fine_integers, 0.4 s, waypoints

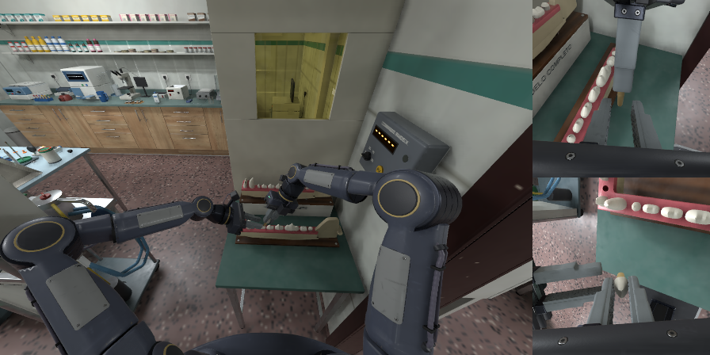R 493 -6 241, -10 46 -88, 18 -86 -47, 15. L 483 36 233, 19 -81 -56, -97 -23 0, 22. Base. Camera 60 1 789, 78 1 -62, 1 -100 0
49290,-566,24119,-26403,-2682,739,1509,48298,3570,23328,18462,-14662,9773,2213,0,0,0

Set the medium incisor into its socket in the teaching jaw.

53310,4247,22296,-28483,-1493,460,1168,47227,8645,22496,21502,-12494,9288,2213,-2,-2,-1
